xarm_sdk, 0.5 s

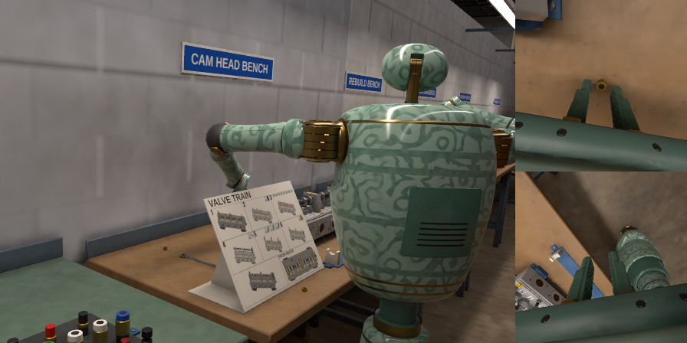R 433 -356 317, 0 0 -100, -90 -43 0, 22. L 483 391 29, -1 0 -100, -64 77 1, 27. Base. Camera -1094 595 534, 97 -17 -16, -16 -99 6
right.set_servo_cartesian([433.4, -355.7, 316.9, 179.8, 0.1, -64.4])
right.set_gripper_position(172)
left.set_servo_cartesian([482.8, 390.8, 29.4, 179.7, -0.2, -140.0])
left.set_gripper_position(211)
base.move(0.0, 0.0, 0.0)

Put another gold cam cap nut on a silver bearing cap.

right.set_servo_cartesian([433.2, -355.8, 316.9, 179.8, 0.1, -64.4])
left.set_servo_cartesian([483.1, 391.4, 14.8, 179.7, -0.1, -140.0])
base.move(0.0, 0.2, 0.0)
